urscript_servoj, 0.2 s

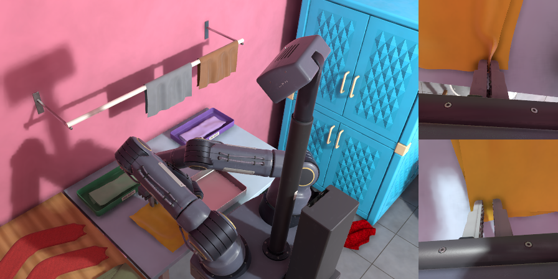R joints -46 96 -49 58 -135 -52 4, 541 70 15, 0 0 -100, -6 100 0, 12. L joints -2 71 18 118 -98 37 114, 323 51 15, 0 0 -100, 9 -100 0, 3. Torso joints 591. Base. Camera -445 721 1351, 54 -53 -65, -69 -72 2
servoj([-0.7964, 1.6753, -0.8496, 1.0142, -2.3479, -0.9076, 0.0730]) # right
rq_move(227) # right
servoj([-0.0375, 1.2427, 0.3066, 2.0677, -1.7057, 0.6423, 1.9918]) # left
rq_move(248) # left
set_torso([0.591])
set_base([0.000, 0.000, 0.0000])

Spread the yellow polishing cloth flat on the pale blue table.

servoj([-0.7890, 1.6787, -0.8487, 1.0000, -2.3501, -0.9043, 0.0581]) # right
servoj([-0.0353, 1.2486, 0.3034, 2.0641, -1.7079, 0.6400, 1.9908]) # left
rq_move(243) # left
set_base([0.000, 0.000, -0.0002])
